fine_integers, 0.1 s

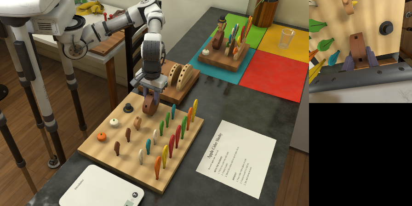R 607 -235 92, 0 0 -100, -92 39 0, 31. Base. Camera 691 -1056 844, -6 73 -68, 99 10 2
60710,-23528,9248,-17304,26181,-17,3104,0,0,0

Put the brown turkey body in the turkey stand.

60722,-23520,9253,-17281,26195,-16,4,-18,-11,0
